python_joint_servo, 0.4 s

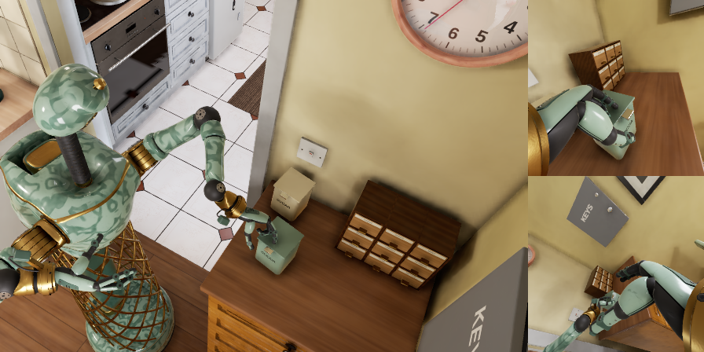R joints 150 87 81 128 121 44 -68, 317 -131 330, 11 99 5, 96 -9 -27, 81, tips 13 -10 103, 18 89 104, 3 90 105. L joints 140 39 48 110 67 63 -45, 503 178 132, 49 -30 -82, -63 -77 -10, 33, tips 12 -8 105, 13 -71 105, 5 -36 62. Torso joints 778. Camera 716 -342 1145, -26 55 -79, 83 55 11
right.servo_j([2.624, 1.514, 1.420, 2.227, 2.109, 0.762, -1.192])
right.gripper.move(0.081)
right.move_thumb(0.013, -0.010, 0.103)
right.move_index(0.018, 0.089, 0.104)
right.move_middle(0.003, 0.090, 0.105)
left.servo_j([2.440, 0.680, 0.835, 1.917, 1.162, 1.096, -0.777])
left.gripper.move(0.033)
left.move_thumb(0.012, -0.008, 0.105)
left.move_index(0.013, -0.071, 0.105)
left.move_middle(0.005, -0.036, 0.062)
torso.move(0.778)

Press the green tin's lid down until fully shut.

right.servo_j([2.636, 1.528, 1.431, 2.235, 2.115, 0.778, -1.186])
left.servo_j([2.650, 0.782, 0.870, 1.990, 1.349, 1.198, -0.937])
left.gripper.move(0.045)
left.move_thumb(0.012, 0.004, 0.105)
left.move_index(0.012, -0.083, 0.105)
